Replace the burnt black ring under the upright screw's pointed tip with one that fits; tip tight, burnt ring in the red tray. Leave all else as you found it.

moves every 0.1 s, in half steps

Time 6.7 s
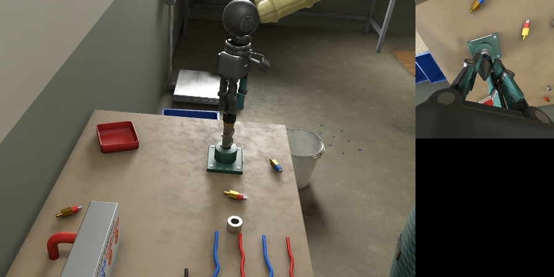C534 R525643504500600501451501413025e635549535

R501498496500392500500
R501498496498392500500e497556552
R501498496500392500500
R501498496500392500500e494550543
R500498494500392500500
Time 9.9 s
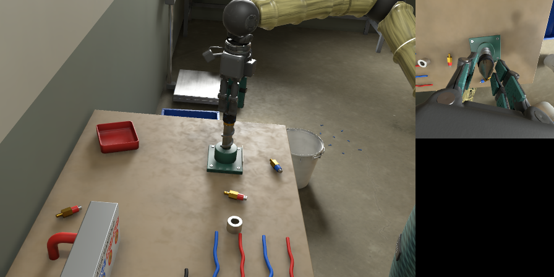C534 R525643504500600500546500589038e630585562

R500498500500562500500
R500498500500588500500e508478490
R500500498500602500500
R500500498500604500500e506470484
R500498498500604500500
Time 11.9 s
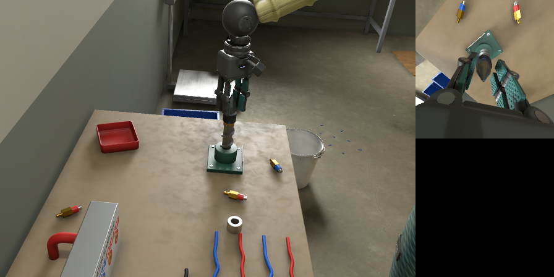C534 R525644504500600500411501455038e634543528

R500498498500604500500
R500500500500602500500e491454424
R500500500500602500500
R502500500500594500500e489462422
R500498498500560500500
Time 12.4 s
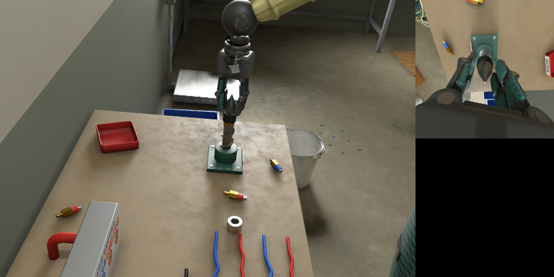C534 R525643504501600500409501542038e632531507

R500498498500522500500
hold
R502502500500498500462
R501500498
hold
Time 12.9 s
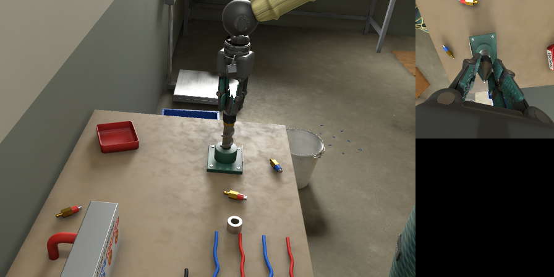C534 R525643504500600500411500545026e632530504

hold
R501500498500494500500
R501500498500456500500e506518542
R501500498500414500500
R501500498500396500500e514546589
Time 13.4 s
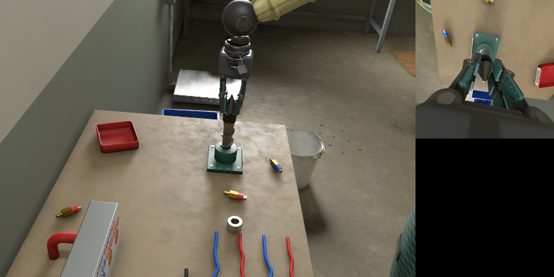C534 R525643504500600501400500506025e633534512

R499500496500392500500
R499500496498390499500e507556587
R499498496498390499500e504558583
R499498496498392500500
R499498496498392500500e502558567
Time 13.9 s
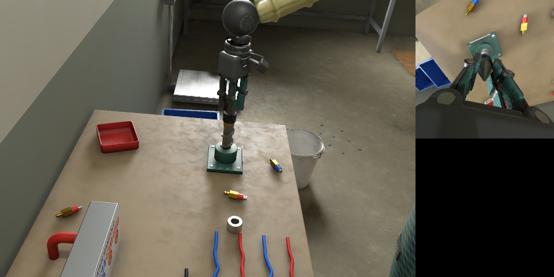C534 R525643504501600501441501419025e635547533

R499498496500392500500
R499498496498392500500e498556558
R497498497498392500500
R497498497498390500500e496554548
R497498497499390502500
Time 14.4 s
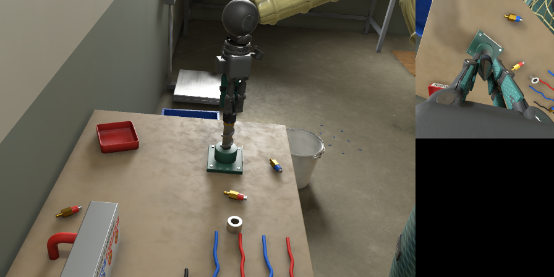C534 R525643504501600501537501407025e634561547

R497498497499392502500e496550540
R497498497500392502500
R497498497500392500500e494546532
R497498497498392500500
R497498497499392502500
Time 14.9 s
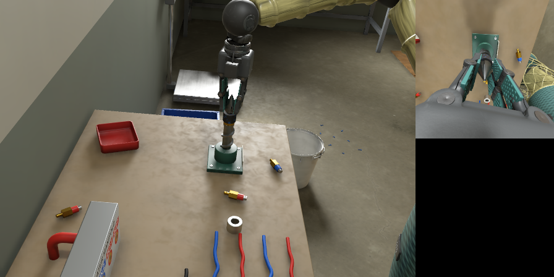C534 R525643504500600500598500481025e632573555

R497498497499392502500e494540524
R497498497500392502500
R497498497499392502500e493538522
R497498497498392500500
R497498497500390500500e492536518
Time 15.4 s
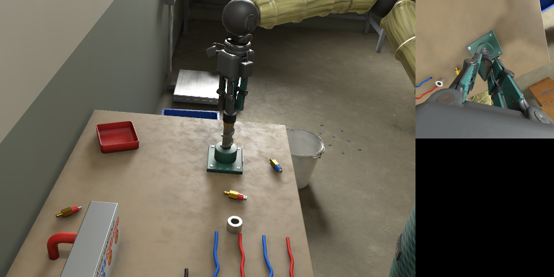C534 R525643504500600500569500573025e630582561

R497498497499398502500
R497498497499436502500
R499498496500476502500
hold
hold
R500500498500500500500
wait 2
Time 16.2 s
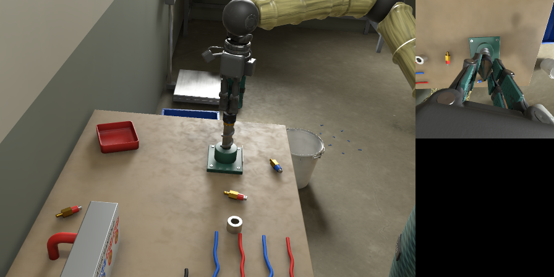C534 R525643504500600500537500593025e630586563

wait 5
R500500498500502500513
R500500498498504500500
R500498498498516500500
R500498498500536500500
R500498498500564500500
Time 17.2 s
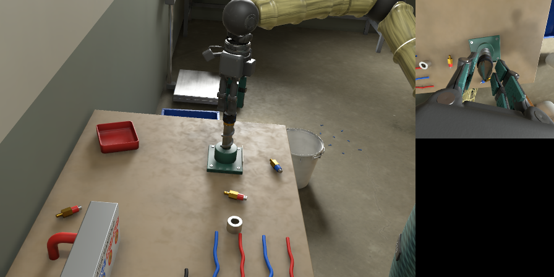C534 R525643504500600499549501587038e630585562

R500498498500588500500e505476488
R501498498500600500500
R502500500500604500500e506470484
R500500498500604500500
R500498498500602500500e505468480
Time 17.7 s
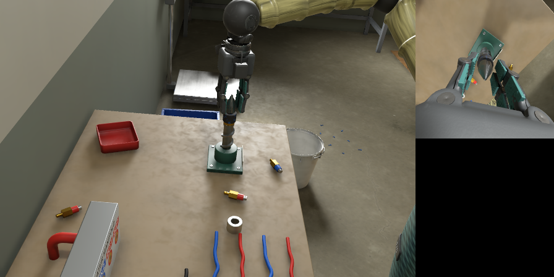C534 R525643504499600500599501515038e632577558

R500498498500604500500
R500500500500604500500e506464476
R500498498500602500500
R501498498500602500500e505462472
R501498498500604500500
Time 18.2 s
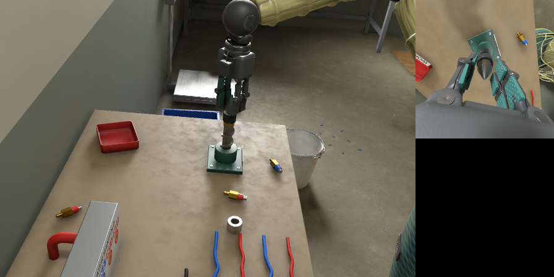C534 R525643504500600501568501427038e634567551

R500500500500604500500e504458468
R500498498500604500500
R500498498500602500500e504456460
R501498498500602500500
R500500500498602500500e503452452
